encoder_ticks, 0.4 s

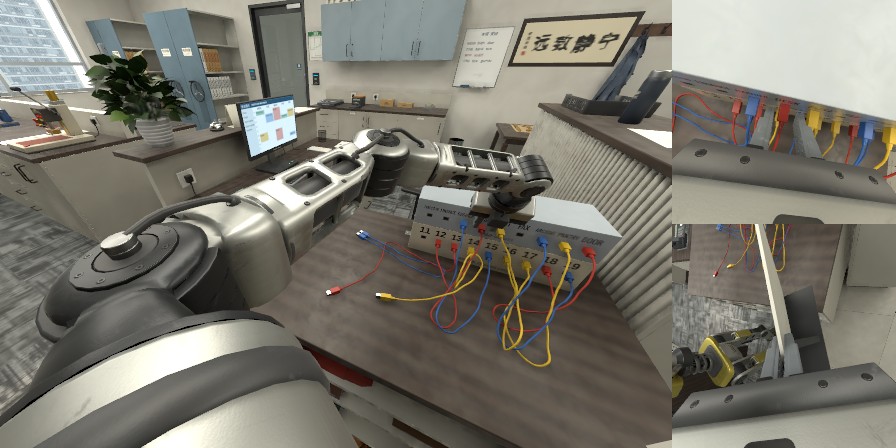R joints 131 65 -122 81 -41 88 -35, 453 -324 328, 4 58 -82, 77 -54 -35, 4. L joints 94 22 -105 53 71 -67 69, 686 242 162, 46 26 -85, 50 -86 1, 28. Torso joints 462. Base. Head 55 35. Camera 91 72 502, 47 67 -57, 82 -57 0
3542,2790,659,2971,1579,3047,1648,4,3117,2295,850,2655,2860,1288,2833,28,462,0,0,2048,2674,2447

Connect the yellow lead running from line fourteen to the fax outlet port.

3541,2790,660,2969,1583,3050,1648,0,3194,2356,852,2836,2861,1142,3017,28,463,0,0,2048,2674,2447
